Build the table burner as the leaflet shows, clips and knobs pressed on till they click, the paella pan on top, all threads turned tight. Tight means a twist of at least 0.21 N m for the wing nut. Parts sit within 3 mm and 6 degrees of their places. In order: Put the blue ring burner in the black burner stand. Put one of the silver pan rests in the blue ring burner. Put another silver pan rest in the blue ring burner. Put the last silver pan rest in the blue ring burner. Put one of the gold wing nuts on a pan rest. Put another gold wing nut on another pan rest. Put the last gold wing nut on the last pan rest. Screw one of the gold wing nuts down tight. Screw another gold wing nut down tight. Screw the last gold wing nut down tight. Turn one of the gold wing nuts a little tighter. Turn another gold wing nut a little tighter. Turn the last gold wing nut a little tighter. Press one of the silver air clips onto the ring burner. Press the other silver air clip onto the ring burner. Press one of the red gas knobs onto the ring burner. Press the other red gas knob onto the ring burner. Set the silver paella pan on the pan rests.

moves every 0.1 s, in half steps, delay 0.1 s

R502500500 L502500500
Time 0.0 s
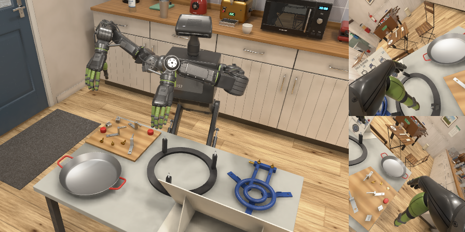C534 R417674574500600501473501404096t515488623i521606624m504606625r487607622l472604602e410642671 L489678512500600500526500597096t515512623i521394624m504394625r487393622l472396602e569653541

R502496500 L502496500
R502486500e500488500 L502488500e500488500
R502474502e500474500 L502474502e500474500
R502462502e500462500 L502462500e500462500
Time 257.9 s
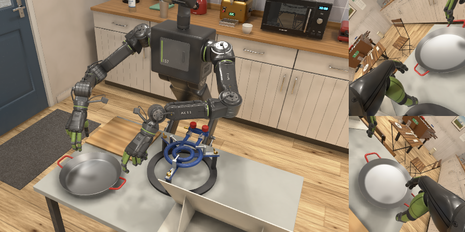C534 R403716511500600502479502402082t515498624i524595625m507595625r490540566l478539560e404680610 L464710475501600500567500574082t515502624i523405625m506405625r490460566l478461560e558660511

R416536459498536501500 L426556477496456498500
R442528471498526501500 L456544486496472498500
R469518482498514501500 L481532493497486500500
R491508492498506501500 L497518497
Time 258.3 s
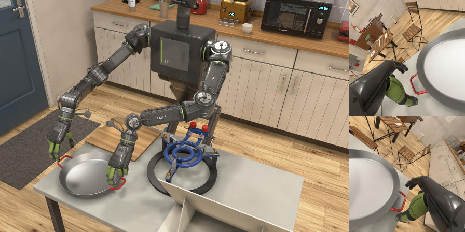C534 R387724504501600502458502409082t515498624i524595625m507595625r490540566l478539560e408678601 L450720471502600500546500589082t515502624i523405625m506405625r490460566l478461560e534664517

R500502497
L501500502
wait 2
L501500502
R503498500
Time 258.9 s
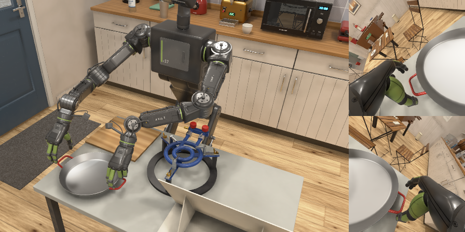C534 R386725503500600502456502410082t515498624i524595625m507595625r490540566l478539560e409678599 L450723470501600499544500590082t515502624i523405625m506405625r490460566l478461560e532665518

L503500500
hold
hold
hold
R502522506498500501500 L501518504
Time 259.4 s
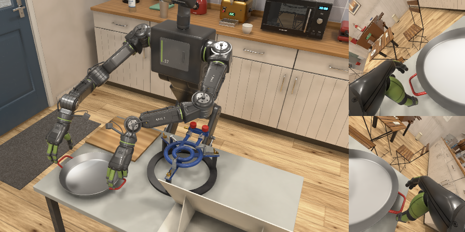C534 R386725503500600502456502410082t515498624i524595625m507595625r490540566l478539560e409678599 L450723470501600499544500590082t515502624i523405625m506405625r490460566l478461560e532666518

R499544508 L500538506500502503500
R498550510498500501500 L498544507501502504500
R498540507 L500536506501500504500
R500532506 L501528504
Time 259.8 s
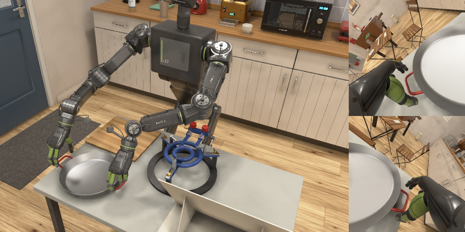C534 R386731504500600501456501410082t515498624i524595625m507595625r490540566l478539560e410681600 L450728470500600499544501590082t515502624i523405625m506405625r490460566l478461560e532669519

R501524502 L501520502
R501514502 L501510502
L501504502
hold
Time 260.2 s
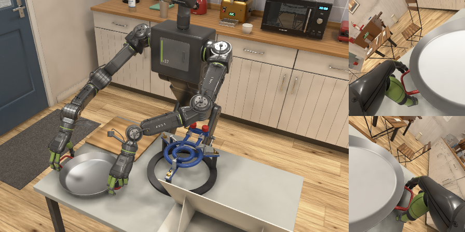C534 R386737505500600501456500410082t515498624i524595625m507595625r490540566l478539560e411682600 L450734471499600500544501590082t515502624i523405625m506405625r490460566l478461560e531671521

Rt500505500i500495500m500495500 Lt500495500i500505500m500505500
hold
Rt500505500i500495500m500495500 Lt500495500i500505500m500505500
Rt500504500i500495500m500495500 Lt500495500i500505500m500505500
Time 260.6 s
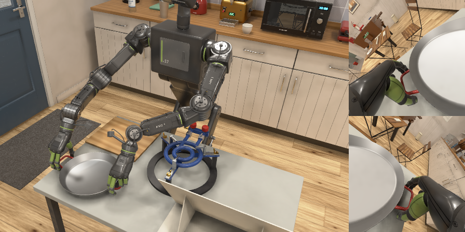C534 R385737505499600501456500410074t515502624i524591625m507591625r490540566l478539560e411682601 L449734471499600500544501590074t515498624i523409625m506409625r490460566l478461560e531671521

Rt500504500i500495500m500495500 Lt500495500i500505500m500505500
Rt500504500i500495500m500495500 Lt500495500i500505500m500505500
Rt500504500i500501500m500495500 Lt500495500i500499500m500505500
Rt500504500i500501500m500495500 Lt500501500i500499500m500505500
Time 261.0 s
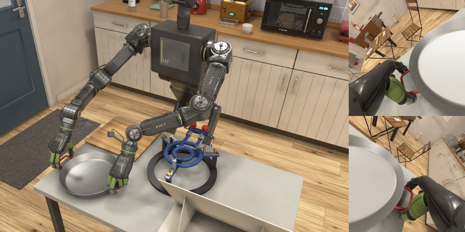C534 R385737505499600501456500410065t515506624i524587625m506585625r490540566l478539560e411682601 L449734471499600500544501590065t515494624i523413625m506414625r490460566l478461560e531671521

Rt500499500m500495500 Lt500501500m500505500
Rt500499500m500495500 Lm500505500
Rm500495500 Lm500505500
Rm500495500 Lm500505500
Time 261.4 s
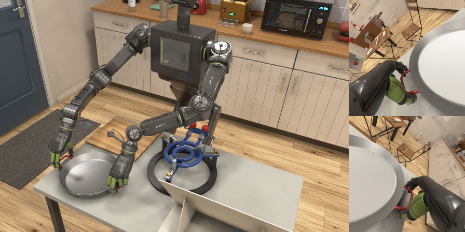C534 R385737505499600501456500410063t515507624i524588625m506580625r490540566l478539560e411682601 L450734471499600500544501590064t515494624i523411625m506420625r490460566l478461560e531671521

Rt500501500i500499500m500499500 Lt500494500i500503500m500502500
Rt501511500i500494500m500496499r500500499l500500499 Lt500484499i500508500m500505498r500499498l501500498
Rt501522498i499490500m500492497r500500497l501500497 Lt501474498i499512500m500510497r500500497
Rt502527496i499487499m500488496 Lt502473497i499513500m500512497l501500497
Rt502525497r500500497 Lt502473496i499516499m500514497r500500497
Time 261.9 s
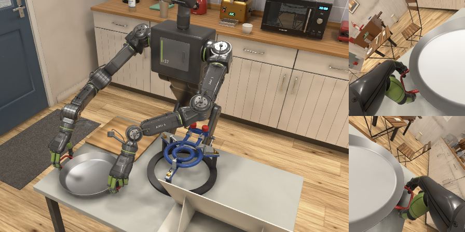C534 R385738505499600501456501410057t515510624i524586625m506577625r490540565l479539559e411682601 L450734471499600500544501590057t515490624i523413625m506423625r490460564l479461558e531671521

Rt502525496i499483499m500487497r500500497l501500498 Li499518498m500512497r500500497l501500498
Ri499482499l500500498 Ll500500498
Rt502524496r500500497l500500498 Lm500508498r500500497l500500498
Rm499492499r500500497l500500498
R504492499 L498492504t503476496i500515499m500506499r500499497l500499498
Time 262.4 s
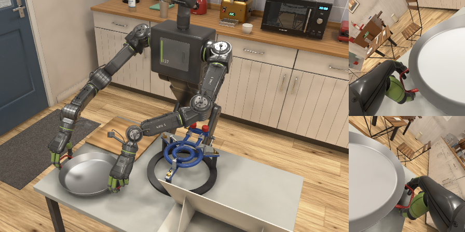C534 R385738505499600501456501410048t514514624i523584625m506570623r490540561l479540555e411683601 L450734471499600500544500590049t514487624i523416625m506430623r490460561l479461555e532671521

R504480499r500501498l500501498 L498480504e502486493
R507462499 L500462503
R520434501 L511436504r500499498l500499498
R535414504r500501499l500501498e478482508 L527414506
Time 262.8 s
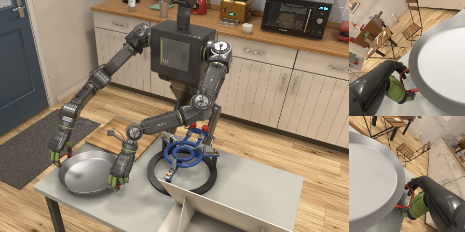C534 R385735505499600501456501410047t514515624i523583625m505569624r490540558l479540553e410682601 L450731471499600500544500590049t515486624i523416625m506429624r490459558l478460553e533669519

R559410507 L550410509
R577418509500498500500 L569418512r499499499l500499499
R589428510r499501499 L581428514e591466476
R594434511 L587434514e592468483
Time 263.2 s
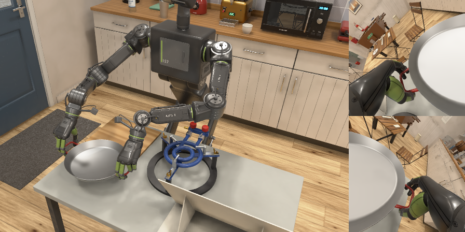C534 R395718506499600501456500410047t514515624i523583625m505569624r490541557l478541551e407680604 L460714472499600499544501590049t515486624i523416625m506429624r490458556l478459551e546664513

R598442512 L591440516e591476492
R601446512r500502499 L593444515503500500500e592476499
R604452513502496499500 L595450515e592474505
R604454513 L597452516e596474512
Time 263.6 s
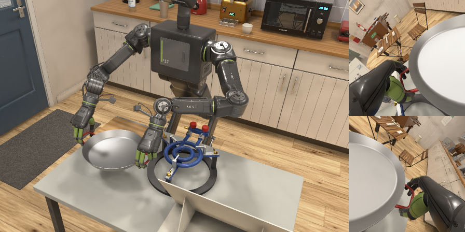C534 R415706509499600500455500410046t514515624i523583625m505569624r490542556l478541551e409680602 L480702475499600500543501590048t514486624i523416625m506429624r490458556l478458551e567658511

R605458514 L598456518e597474519
R607460513 L600458517500500500500
R608466514 L601464515
R608468514500496500500e534484457 L602468517
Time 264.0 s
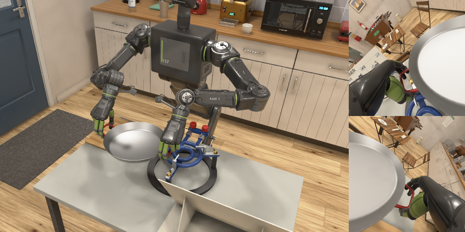C534 R436697511499600501456500410046t514515624i523583625m505569624r490543556l478541551e414680595 L501694478499600500543501590048t514486624i523416625m506429624r490458556l478458551e588653515

R611472515e521464455 L602472517
R611478515e516448451 L604476518
R609486516m501495499e520444450 L602484520501500502500t505476496r500499500
R609494516e527444449 L602494520
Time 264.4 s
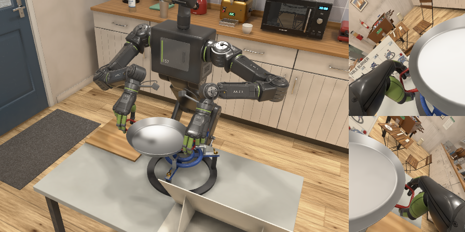C534 R458692514499600500457500410046t514515624i523583625m505569624r490543556l478541551e420674586 L524689480499600500543501590048t514486624i523416625m506429624r490458556l478458551e608647526

R604514515502496499500e530448455 L595512518
R591530513e535466464 L583528515
R558536508 L550534512
R527534506 L518532508
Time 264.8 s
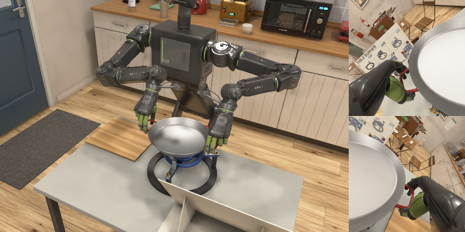C534 R479695516498600501457500410046t514515624i523583625m506569624r490543556l478541551e426665577 L545692483499600500542500591048t514486624i523416625m506429624r490457556l478458551e623640542

R508520503 L500518506
hold
hold
hold
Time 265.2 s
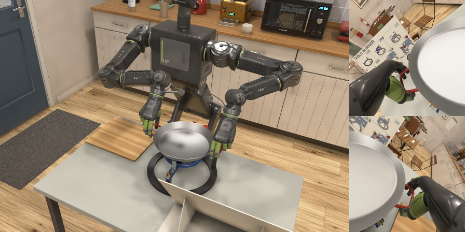C534 R482700517499600501457500410046t514515624i523583625m506569624r490543556l478541551e427667577 L548697484499600500542500591048t514486624i523416625m506429624r490457556l478458551e624640544

R503504497500496500500 L497502505498498501500
R501512492500492500500 L497510505498494501500
R502514493 L497512505
R504510499 L495508504
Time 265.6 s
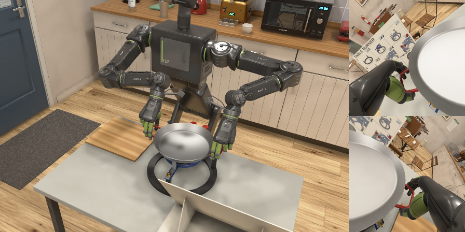C534 R481702515499600501460500409046t514515624i523583625m506569624r490543556l478541551e427667577 L548699484499600500540500592048t514486624i523416625m506429624r490457556l478458551e624640544

R505508503 L495506504
R504506502 L495504504t506476495m499505499
R504504502 L495504504
R503506503t505522496m500494499
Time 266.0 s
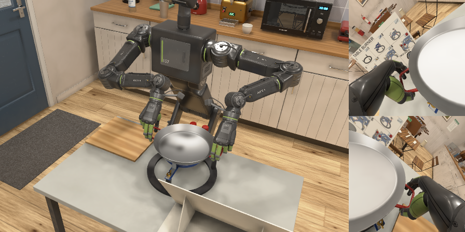C534 R482704515499600501460500408045t513517624i523583625m506569624r490543556l478541551e427668578 L548700484499600500540500592046t514484624i523416625m506430624r490457556l478458551e624640544

L494502502
hold
hold
hold
R504492502 L494488505
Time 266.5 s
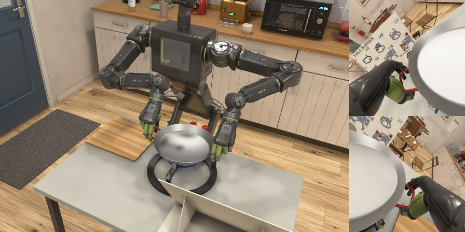C534 R482704515499600500460500408043t514518623i523582625m506569625r490543556l478541551e427668578 L548701484498600500540501592045t515483623i523417625m505430624r490457556l478458551e624640544

R504484502 L494480505
R504482502 L494482505
R503490503 L492490507500500500500t505480497i499516499
R503500503 L492500507
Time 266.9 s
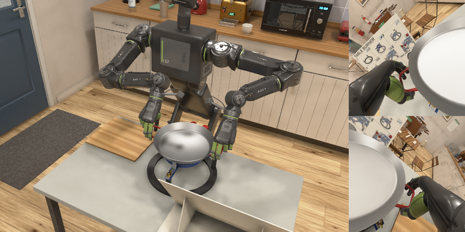C534 R481702515499600501460500408043t514518623i523582625m506569625r490543556l478541551e427668577 L548699484499600500540501592045t515483623i523416625m505430624r490457556l478458551e625640544

R503506503 L492506507
R504508502 L494508505
R504506502 L494504505
R504502502 L493502504
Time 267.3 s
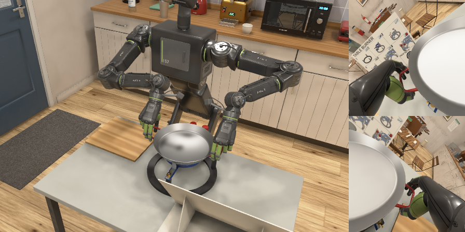C534 R481704515499600501460500408043t514518623i523582625m506569625r490543556l478541551e427668578 L548700485499600500540500592045t515484624i523417625m505430624r490457556l478458551e625640544

R504502502 L493502504
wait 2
R504502502502498499500t503515498i500489499m500496499 Lt504484498i499511500m500503500
Rt501505500i500496500m500499500 Lt501495500i500504500m500501500
Rt500499500i500501500m500501500 Lt500501500i500499500m500499500
Rt500497500i500503500m500503500 Lt500503500i500497500m500497500
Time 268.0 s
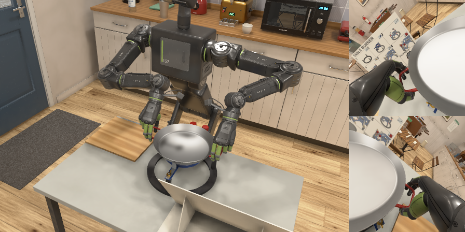C534 R481704515499600500460500408043t514518623i523582625m506569625r490543556l478541551e427669578 L548701485498600500539501592046t514484624i523417625m505430624r490457556l478458551e624640544

Rt500496500i500505500m500505500 Lt501504500i500496500m500495500
Rt501483500i500516500m500525500r500498504l500500503 Lt502516500i501484500m500475500r500502504l501502503
Rt502478500i501517500m500527500r500499503l500499503 Lt502520500i501482500m501476501r500501504l500501503
Rt502486501m500520500r500498507l501498506 Lt501514500i501489500m501482500r500502507l500501504
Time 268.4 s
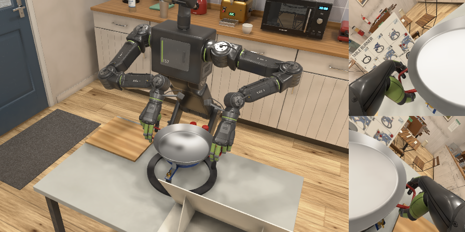C534 R482704515499600501461501408058t513511624i523590625m506577625r490543556l478541551e427669578 L547701485498600500540501592060t514491624i523410625m505422625r490458556l478458551e624640544

Ri501500500r500499504l500499503 Lt500504500i500503500m501494500l500501502
Rt500502500i500494500r500500504 Lr500500504l501502504
Rm500499500r500500502l500500502 Lt500498500r500500502
Rr500500502 Lr500500502l501501503
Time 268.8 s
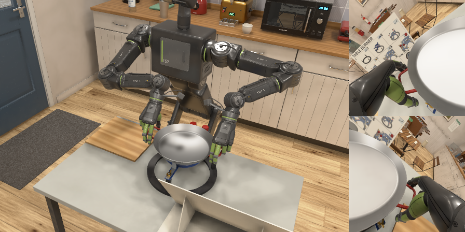C534 R482704515499600501461501408086t515497625i524599625m506597625r490541562l478540556e427669578 L547701485498600500540501592086t515504624i523403625m506404625r490460563l478460556e624640544

R498498501t500497500i500502500m500502500r500500502 L500498503t500502500i500497500m500497500r500500502
R497486503r500500502l501500502 L500486503r500500502l500500502
R497470505r500499501 L501470504
R495450518r500499501e489472494 L514448509
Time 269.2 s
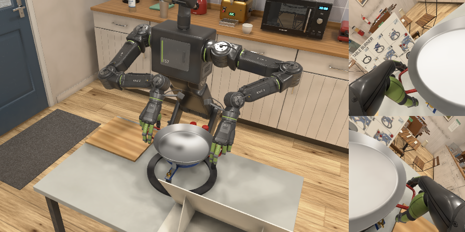C534 R482703515499600501461501408088t515495624i523599625m506598625r490541565l478540558e427668578 L547700485499600500540501592089t515505624i523401625m506402625r490459566l479461559e624640544

R492434536e476452494 L529432518
R486440566e456436504 L555438532
R480456592e442428516 L578456544
R476474600e443428523 L585470548
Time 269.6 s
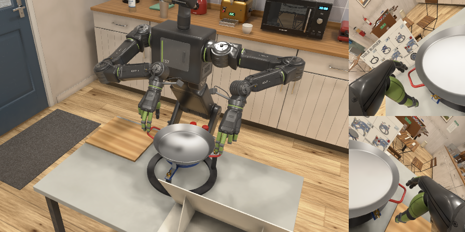C534 R481693520499600500461500408089t515495624i523599625m506599625r490540566l479540559e422659577 L552689487499600500540501592090t515506624i523400625m506401625r490459566l478461560e629635552

R477486592e450428525 L579482545e527468598
R483494568e465438517 L557492532e517486571
R490498543e481454514 L536496519e507490544
R494500521e491476505 L516498510e501490520
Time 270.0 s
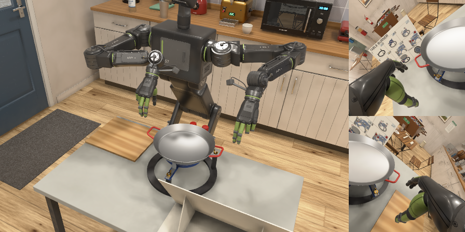C534 R476687541499600500461499408089t515495624i523599625m506599625r490540566l479540559e411645582 L571683497499600499540501592090t515506624i523400625m506401625r490459566l478461560e635628572

Le500496506
hold
hold
hold
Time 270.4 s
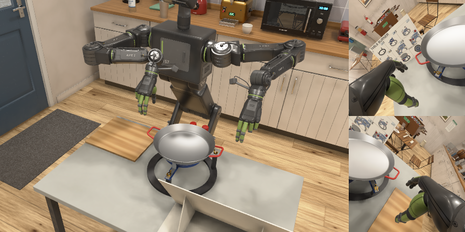C534 R475687543500600501461500408089t515495624i523599625m506599625r490540566l479540559e410642583 L573683498499600499540501592090t515506624i523400625m506401625r490459566l478461560e636627575

hold
R497502503
L496500501
R497502503
hold
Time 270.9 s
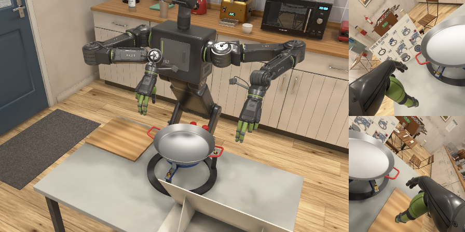C534 R475687543500600501461500408089t515495624i523599625m506599625r490540566l479540559e410642583 L572683498499600500540501592090t515506624i523400625m506401625r490459566l478461560e636627575

hold
hold
hold
hold
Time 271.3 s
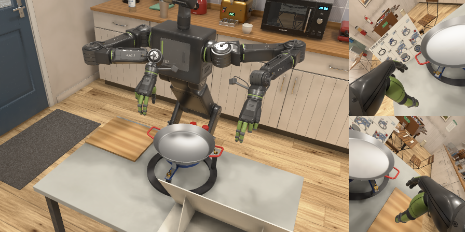C534 R475687543500600501461500408089t515495624i523599625m506599625r490540566l479540559e410642583 L572683498499600500540501592090t515506624i523400625m506401625r490459566l478461560e636627575

hold
hold
hold
hold
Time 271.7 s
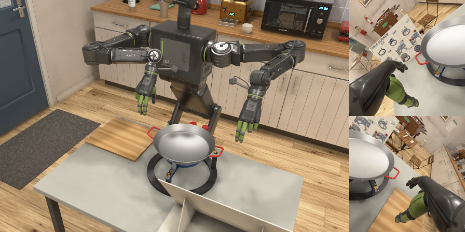C534 R475687543499600501461500408089t515495624i523599625m506599625r490540566l479540559e410642583 L572683498499600500540501592090t515506624i523400625m506401625r490459566l478461560e636627575

done
